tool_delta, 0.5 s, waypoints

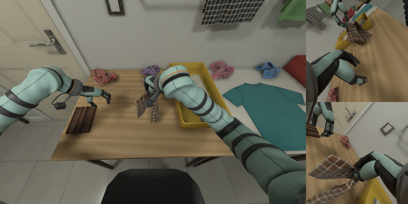R -13 361 318, -9 98 15, -48 -18 86, 0, tips 14 35 102, 18 47 104, 4 46 103. L -237 418 299, 0 100 0, -90 0 -43, 44, tips 12 -11 105, 18 -67 105, 3 -68 106. Base. Head 0 46. Camera 551, 0 80 59, 100 0 0

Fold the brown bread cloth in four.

R481532418479507479501t503527484i498480490m500493496 L500500500500500501501t500499500i500500500m500500500 B500500500
